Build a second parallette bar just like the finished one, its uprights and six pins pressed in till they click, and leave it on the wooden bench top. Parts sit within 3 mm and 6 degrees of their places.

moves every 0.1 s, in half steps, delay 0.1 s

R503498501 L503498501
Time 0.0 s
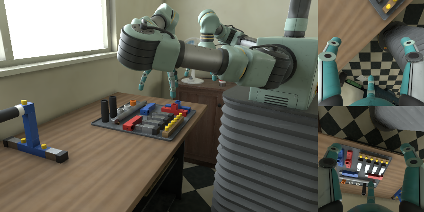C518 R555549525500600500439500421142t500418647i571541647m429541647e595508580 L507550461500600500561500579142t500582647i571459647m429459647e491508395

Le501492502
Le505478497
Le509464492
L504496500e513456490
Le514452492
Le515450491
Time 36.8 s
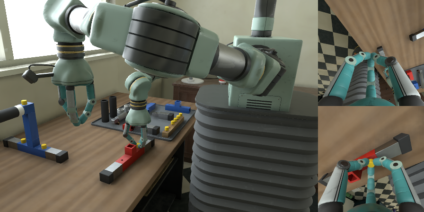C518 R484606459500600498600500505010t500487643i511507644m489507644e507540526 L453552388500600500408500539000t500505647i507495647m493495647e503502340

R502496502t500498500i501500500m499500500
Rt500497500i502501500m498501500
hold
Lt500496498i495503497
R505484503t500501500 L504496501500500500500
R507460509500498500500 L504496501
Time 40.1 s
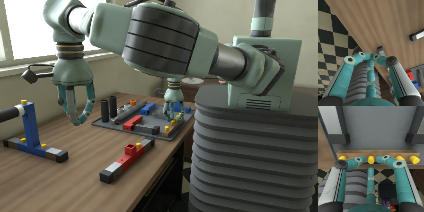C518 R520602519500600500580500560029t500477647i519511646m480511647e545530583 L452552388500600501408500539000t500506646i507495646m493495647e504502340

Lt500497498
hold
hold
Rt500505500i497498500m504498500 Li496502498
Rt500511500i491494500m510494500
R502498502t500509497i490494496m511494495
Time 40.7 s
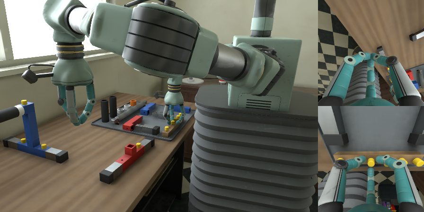C518 R521605519500600500580500560027t500479647i519511646m481511647e545532583 L452552388500600501408500539000t500506646i507495646m493495647e504502340

Rt500503500i498499500m503499500
Rt500506497i493496496m508496496
Rt500518491i478488487m522488487
Rt500528482i466481473m534480472
Rt500530478i464480467m536479466
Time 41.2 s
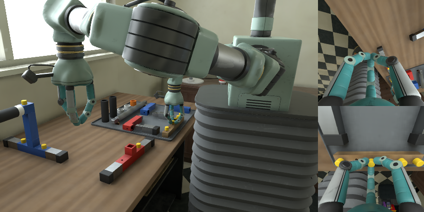C518 R521605519500600500580500560012t500487646i513507646m488507646e545532583 L452552388500600501408500539000t500506646i507495646m493495647e504502340

R502494500t500530479m535479467
R502470500t500529480i465480468m535480468
R500442498m535479467
R494418489500498500500i464479467
R484410474500494500500
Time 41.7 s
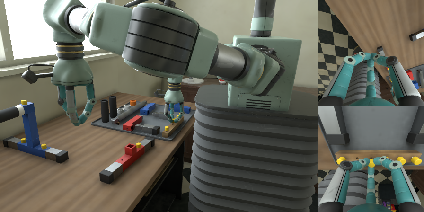C518 R520601519500600500580500560010t500488645i512507645m489507646e545530583 L452552388500600501408500539000t500506646i507495646m493495647e504502340

R461428443500488500500 Lm503501498
R441452416500484500500
R426474392500480500500 Lt500497499
R416484379500478500500
R415488373500478500500 Lm504502498
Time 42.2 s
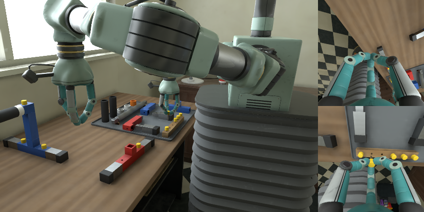C518 R512589508500600500575500566010t500488645i512507645m489507646e533522574 L452552388500600500408500539000t500506646i507495646m493495646e504502340

R417488371500478500500
R420488368500478500500
R422488366498478502500
R426490363498478502500
R428490363498478502500
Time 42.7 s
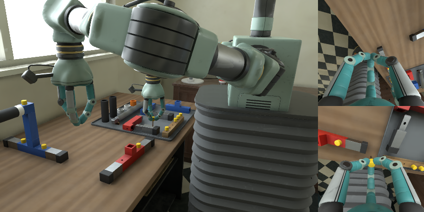C518 R495587482501600501565499576010t500488645i512507645m489507646e514520549 L452552388500600501408500539000t500506646i507495646m493495646e504502340

R431490360498478502500
R433490360500480502500
R435490360500480502500 Lt500498498
R438494362498480502500
R443510375498482502500
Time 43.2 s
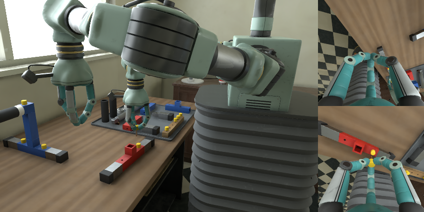C518 R481586455501600501553499585010t500488645i512507645m489507646e504518520 L452552388500600501408500539000t500506646i507495646m493495646e504502340

R452528394498484502500
R470544430 Lt500497499
R484550462
R494538487
hold
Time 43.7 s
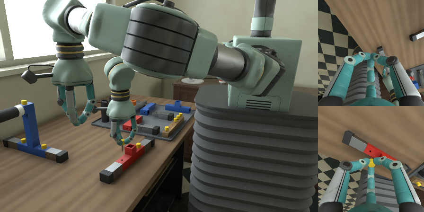C518 R472591435500600500544499590010t500488645i512507645m489507646e504522497 L452552387500600501408500539000t500506646i507495646m493495646e504502340

hold
hold
hold
R504498501
hold
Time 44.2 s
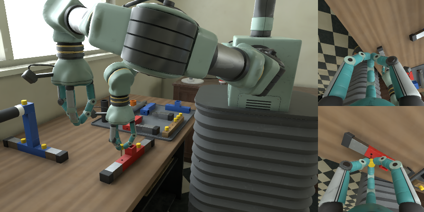C518 R471594435500600500544500590010t500488645i512507645m489507646e504524496 L452552388500600501408500539000t500506646i507495646m493495646e504502340

R504502501502500498500
R504508501
R504514501504500497500m536480467
R506518501504500497500
R504518501
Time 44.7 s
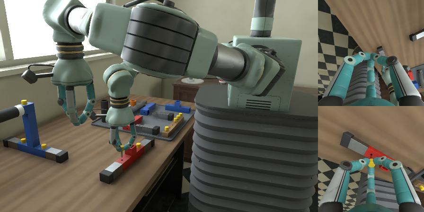C518 R471596435501600501544498590010t500488645i512507645m489507646e504525495 L452552388500600501408500539000t500506646i507495646m493495646e504502340

R504518501
R502516502
R504516501
R504516501
R504520501
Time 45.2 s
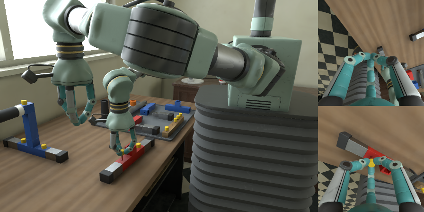C518 R472600435502600502544497590010t500488645i512507645m489507646e504527494 L452552388500600501408500539000t500506646i507495646m493495646e504502340

R502522502
R504526501 Lm504503498
R502530502e502532488
R504530501e502532488
R504532501e505532491 Lm504502498
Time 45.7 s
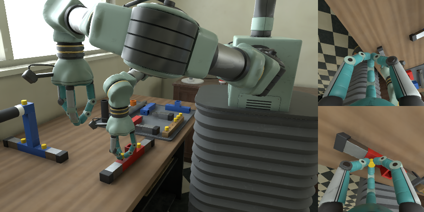C518 R471604434501600502544497590010t500488645i512507645m489507645e505530494 L453552388500600501408500539000t500506646i507495646m493495646e503502340

R504528501
hold
hold
hold
Li496503498
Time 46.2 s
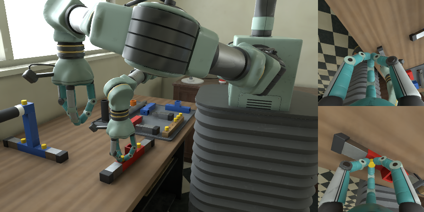C518 R471606434501600502544497590010t500489645i513507645m489507645e505532493 L453552388500600501408500539000t500506646i507495646m493495646e503501340

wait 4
L500498500
hold
hold
hold
R502506502t500522486i471483478m529483477
R502498502t500508496i489494494m511493494
R502496502t500499500i500500501m499500500 Li496502498
Rt500498500i501501500m499501500
Rt500497500i502501500m498501500
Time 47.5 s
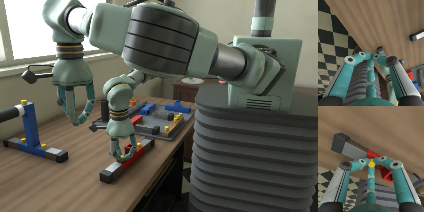C518 R471606434502600502544497590013t500487645i514508646m488508646e505532493 L452552388500600501408500539000t500506646i507495646m493495646e503502340

R502494502t500496500i503501500m498501500
R503472504500498502500t500487501i511506500m488506500
R502446514500494500500t500479501i519511500m480511500
R500430544502480500500t500481501i516509500
R499430579504464497500m490506500
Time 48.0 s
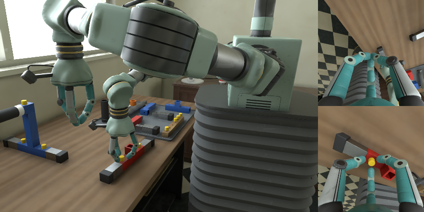C518 R471603435501600503543497590039t500473646i524514646m476514646e504530494 L452552387500600501408500539000t500506646i507495646m493495646e503501340

R500442615507446495500
R500454637507436493500 L503498504
R499464650509430491500t500499500
R500472654508428489500
R500478656508428487500e515466603
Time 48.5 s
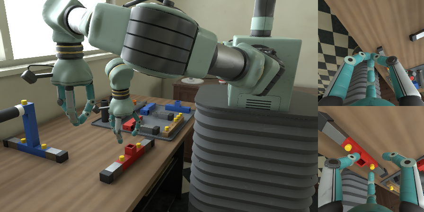C518 R470592455503600507511493599061t500461647i534519646m467520646e504518511 L452552388500600501408500539000t500506646i507495646m493495646e503501340

R500484656506426487500
R501490658506424485500
R501496658506422485500
R501504658506422483500
R500510656506420483500
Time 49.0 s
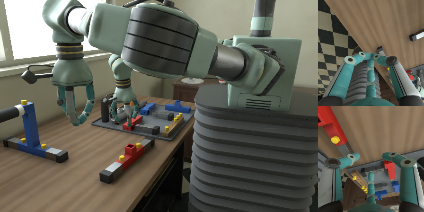C518 R470590486506599514461490591062t500461647i534519646m467520646e508511532 L452552388500600501408500539000t500506646i507495646m493495646e504502340

R500516656505420481500
R498520654505420481500
R499528648503426481500
R501534633503432481500
R502544597502450486500
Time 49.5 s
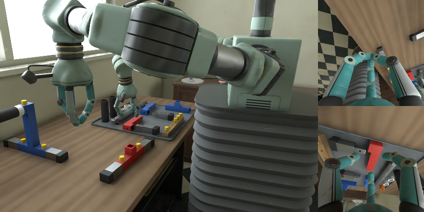C518 R469593516509597521419495558062t500461647i534519646m467520646e514509547 L452552388500600501408500539000t500506646i507495646m493495646e504502340

R503548560501468492500
R502538528
hold
hold
hold
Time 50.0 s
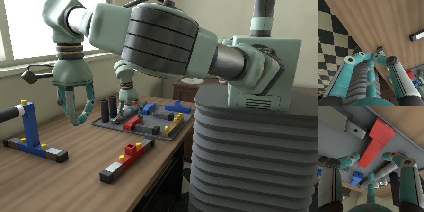C518 R469601529510597523408500538062t500461647i534519646m467520646e516512552 L452552388500600501408500539000t500506646i507495646m493495646e504502340

hold
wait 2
R504518501
R504536499500502500500
R504550499
R502548500
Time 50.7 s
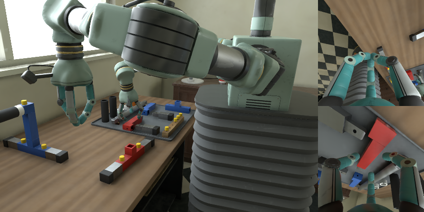C518 R469603529510597524408500538062t500461647i534519646m467520646e515514552 L452552388500600501408500539000t500506646i507495646m493495646e504502340

R502536500
R502518502
R504506501 Lm504503498
hold
hold
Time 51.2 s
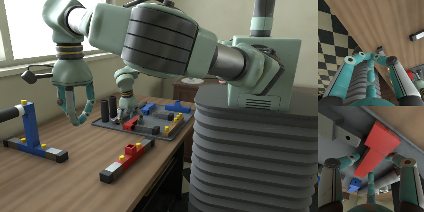C518 R469610529510597524408500539062t500461647i534519646m467520646e515519551 L452552388500600501408500539000t500506646i507495646m493495646e504502340

hold
Rt500504500i497499501m503498501
Rt500512500i490495501m510494501
Rt500512500i490494500m510494500
Rt500511500i489494500m510494500
Rt500508497i490494496m510494496
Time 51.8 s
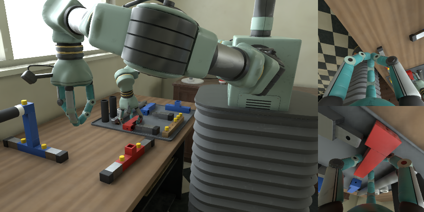C518 R470610529510597524408500539045t500470647i527516647m474516647e515519551 L452552388500600501408500539000t500506646i507495646m493495646e504502340

Rt500520490i477486487m524485486
Rt500531482i467478475m534478474 Lm504502498
Rt500532482i473479479m528478478
Rt500537479i481478484m519477484
R502494500t500536480i487477487m512476488
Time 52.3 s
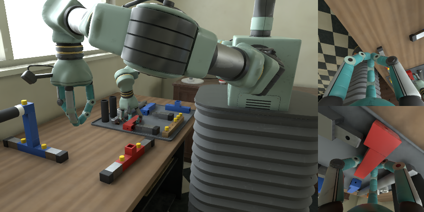C518 R469611529510597524408500539022t500471646i507513640m494513639e515519551 L452552388500600501408500539000t500506646i507495646m493495646e504502340

R502490500t500535481i488476487m511475488
R502480500i489476486m509475487
R502466500t500534482i491476488m507475489
R504430497t500533483i494477490m504476491
R504396487494500503500t500532484i496477491m502476492
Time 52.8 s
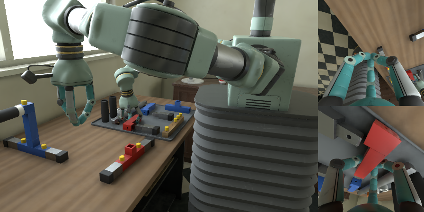C518 R469609529510597524408500539022t500471646i507513641m495513641e515518551 L452552388500600501408500539000t500506646i507495646m493495646e504502340

R508380460481502509500t500532484i498477492m500476493
R512384428468502515500t500531484i500477493m498476494e529454536
R516400399455502521500i501478494m496476495
R517414380447502524500i503478494m495477495
R518426372439504525500i503477494
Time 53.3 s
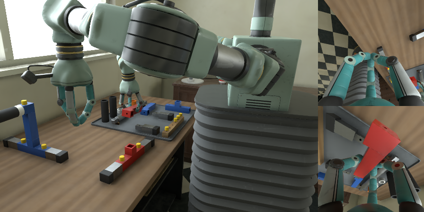C518 R470589519503599510408499539022t500470647i508511641m494511641e519507557 L452552388500600501408500539000t500506646i507495646m493495646e504502339

R519436366435504528500t500534483i502477494m496477495
R519444364429502528500t500534482m497476494
R520452360426502531500
R520462358420502534500
R520470356414502537500
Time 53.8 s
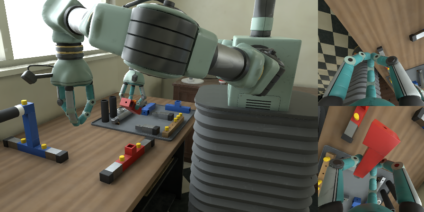C518 R472577492485594468409499541022t500469647i508511641m493511641e525514566 L452552388500600501408500539000t500506646i507495646m493495646e504502340

R521480353409500539500
R522486355407500540500
R520496362409500539500t500535481m496476494
R520506374416500536500
R517522407437500527500
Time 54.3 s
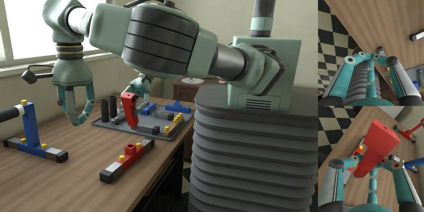C518 R475573462465555424409500542022t500469647i508511641m493511641e530543568 L452552388500600501408500539000t500506646i507495646m493495646e504502340

R514536441460500518500t500536481i502477494m497476494
R508532473479500509500t500534484i483484484m517484484
hold
hold
Rt500532485i486483486m515483486
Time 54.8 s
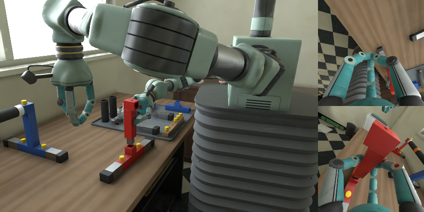C518 R476577450460527412409501542022t500470646i506512641m494512641e535565562 L452552388500600501408500539000t500506646i507495646m493495646e504502340

Rt500530486i487483487m514483487
Ri487484488m513483488
Rt500529487i488484489m512484489
hold
Rt500528487i489484489m511484489
R506494501
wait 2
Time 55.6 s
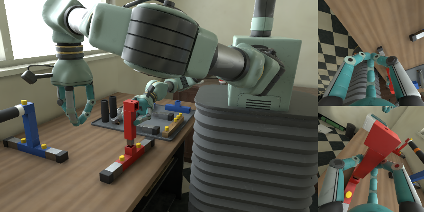C518 R476578449460526412409501542022t500471646i506512641m494512641e535565562 L452552388500600501408500539000t500506646i507495646m493495646e504502340

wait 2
R502500500
R502504500502502500500
R502508500
R502512500
R504516499
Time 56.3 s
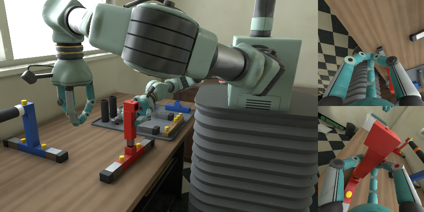C518 R476578449460527413409501542022t500471646i506512641m494512641e535566562 L452552388500600501408500539000t500506646i507495646m493495646e504502340

R504522499
R504524501
R504524501
R502520502
R502516502
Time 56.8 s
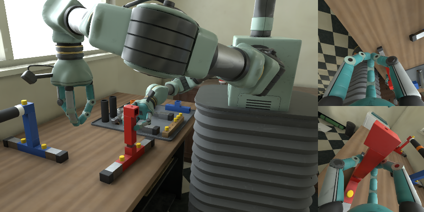C518 R476583449459527413409501542022t500471646i506512641m494512641e536568561 L452552388500600501408500539000t500506646i507495646m493495646e504502340

hold
R504504499
hold
hold
R504496501
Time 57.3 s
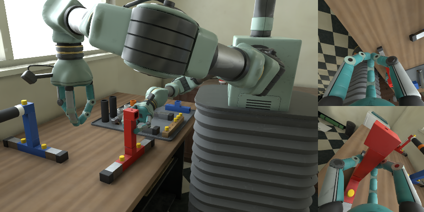C518 R476586449459527413409501542022t500471646i506512641m494512641e537569561 L452552388500600501408500539000t500506646i507495646m493495646e504502340

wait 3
L504496501
hold
hold
R505496503t500515495i494492495m506492495 L504496501
R505496505t500499500i499500500m501500500
Rt500498500i501501500m499501500 L504496501
Rt500498500i502501500m498501500
R504496501t500498500i503501500m497501500
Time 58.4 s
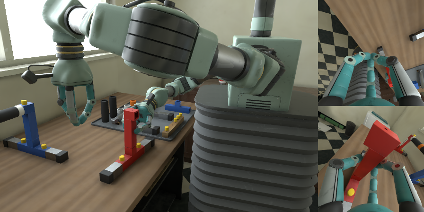C518 R476586450459527413409501542025t500468647i507514641m493514641e537569561 L452552388500600501408500539000t500506646i507495646m493495646e504502340

R507496505t500493499i514505502m487505502
R516490526t500489499i521506504m479506504
R528480553504500497500t500493500i519505504m480505504
R541468587510502488500t500500501i513502503m486502503
R551456612521506475500i507501502
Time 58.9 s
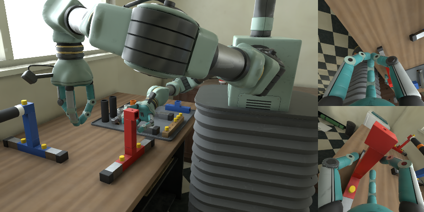C518 R478585453459527413409501543054t500458646i526519645m474519645e539567564 L452552388500600501408500539000t500506646i507495646m493495646e504502340

R557448627533510461500i504500501m496500501
R558444633543512451500 L505496505
R558442635551516446500 L514498524
R558442635553520446500t500500499i501500500e524344553 L523500549
R558444635553524446500e526350541 L536500584i495503498
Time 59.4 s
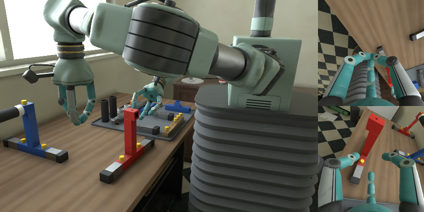C518 R488577477464554424414513550061t500461647i533519647m467519647e546545581 L453552388500600501408500539000t500506646i507495646m493495646e503502340

R558448637553526446500 L548500610
R559454639551530448500 L557500627
R559462641547534451500 L560502635
R559474643544538455500 L562502635e447488578
R559484643539542460500 L562502636t500498498
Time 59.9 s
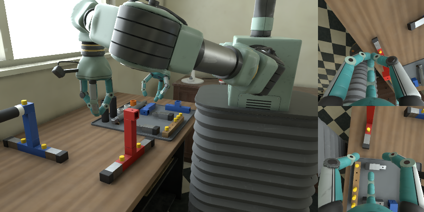C518 R499568504478586454431520570061t500461646i534519647m467519647e553520589 L461553408500600500408500539000t500506646i507495647m493495646e497501348

R559498643533546465500 L562502635
R559510643530550467500 L562502635
R559522643524552472500 L559504629
R557532641519554477500 L553506618i496502498
R557540639516556482500 L541524589
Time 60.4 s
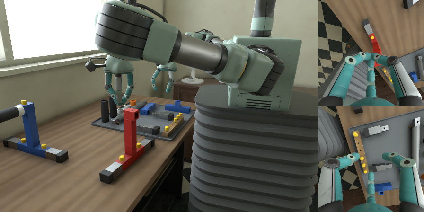C518 R510569533490597479461515591061t500461646i534519647m467519647e567513594 L473554435500600500408500539000t500507646i507496647m493496646e486499366

R558546637514556484500 L529542558
R558548635512556484500 L516548528t500497499
R556548633512558486500 L508544511
R556548633512558488500 L502536502
R556548633513558490500 L502528498
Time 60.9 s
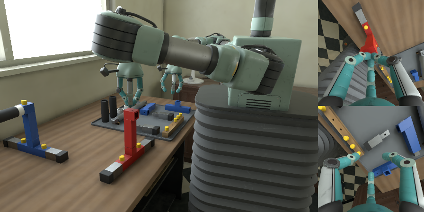C518 R521578561496599490499510600061t500461646i534519647m467519647e587518598 L478561448500600500408500539000t500507646i507496647m493496646e481503377

R555550629513554492500 L502524498
R549552618513550492500 L501526496t500491496i490506494m511506494
R537554588509536495500 L499530496t500479487i476514481m525514481
R522552553507524495500 L499530496t500469477i465520465m535520465
R510538525 L501530496t500469476i464521463m535521463
